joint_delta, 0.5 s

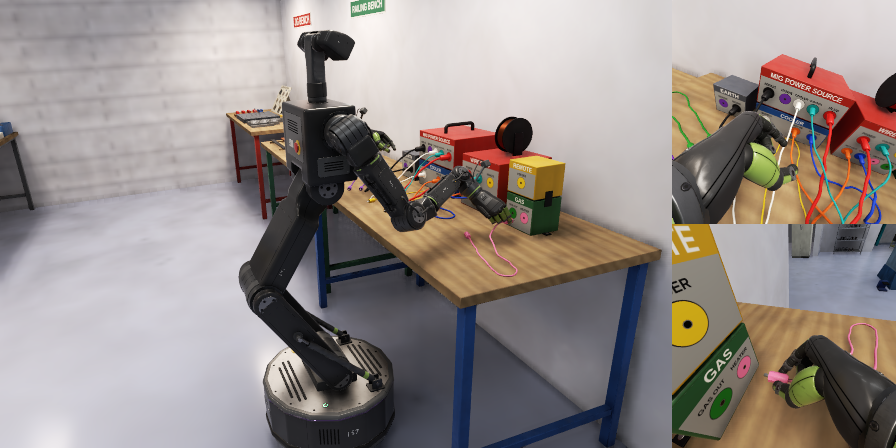R joints 30 10 -27 84 -27 -91 123, 602 -247 859, 61 0 -79, -1 -100 -1, 2, tips 16 35 124, 16 60 125, 7 45 62, -10 43 56, -22 42 51. L joints 4 27 33 122 54 -80 45, 457 354 1020, 42 -66 -62, -84 -53 0, 18, tips 15 -23 124, 15 -70 125, 6 -43 74, -10 -40 66, -22 -39 60. Torso joints 449. Base. Camera -480 -1549 1457, 31 89 -34, 94 -35 -5

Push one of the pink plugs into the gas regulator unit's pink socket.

R510495502481502510499498t502514496i502485495m500501499r499501499l500500500 L500500501500501500500499t500500500i500500500m500500500r500500500l500500500 B500500500
